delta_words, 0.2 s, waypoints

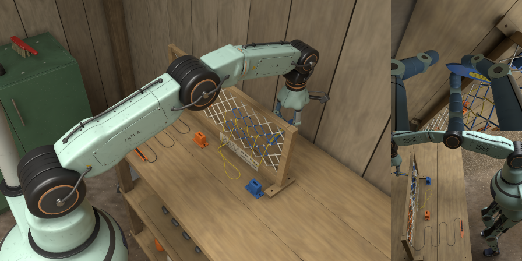R 294 759 863, 5 100 5, -74 8 -67, 30, tips 0 -36 147, 16 7 148, -14 6 148. Base. Camera 1742, -1 68 74, 100 1 0

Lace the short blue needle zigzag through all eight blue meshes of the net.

R right 12 up 45 near 6 tipaway 2 tipright 2 close 15i493499498m507499497 B500500500
